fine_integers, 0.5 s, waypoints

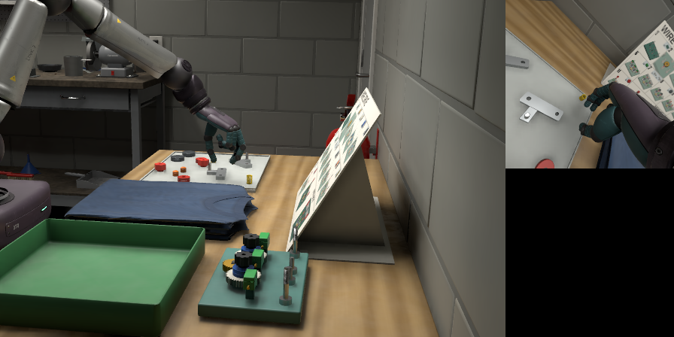R 496 378 77, 0 -1 -100, 100 9 0, 32, tips 15 23 124, 24 70 125, 6 70 126, -10 40 66, -21 39 60. Base. Camera 733 -1094 412, -11 97 -24, 99 11 2
49573,37762,7722,21190,23162,-85,3248,1521,2287,12437,2398,7036,12539,592,7034,12568,-985,4001,6590,-2145,3874,5959,0,0,0

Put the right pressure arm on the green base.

47996,43872,4934,21010,23329,30,3228,1526,2298,12438,2399,7016,12535,592,7028,12572,-989,4009,6575,-2123,3872,5957,3,5,0
